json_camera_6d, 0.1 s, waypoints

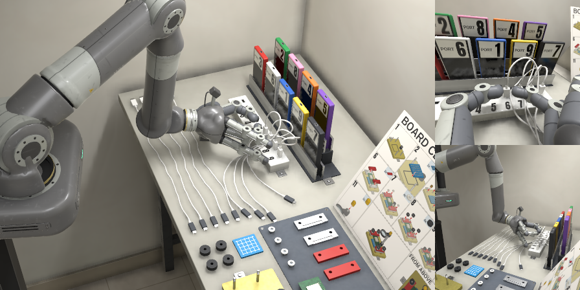R 109 -60 1826, 96 2 26, 18 65 -74, 14, tips 0 -20 158, 30 125 157, 0 18 160, -30 118 163. Base. Camera 1251, 1 -74 -67
{"arm": {"position": [0.109, -0.060, 1.826], "rotation": [0.190, -0.758, -0.624, 0.185, 0.651, -0.736], "gripper": 0.014, "thumb": [0.000, -0.020, 0.158], "index": [0.030, 0.125, 0.157], "middle": [0.000, 0.018, 0.160], "ring": [-0.030, 0.118, 0.163]}, "base": [0.000, 0.000, 0.000]}

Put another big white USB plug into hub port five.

{"arm": {"position": [0.090, -0.065, 1.821], "rotation": [0.295, -0.704, -0.646, 0.114, 0.697, -0.708], "gripper": 0.014, "thumb": [0.000, -0.020, 0.158], "index": [0.030, 0.125, 0.157], "middle": [0.000, 0.018, 0.160], "ring": [-0.030, 0.125, 0.157]}, "base": [0.001, 0.000, -0.001]}
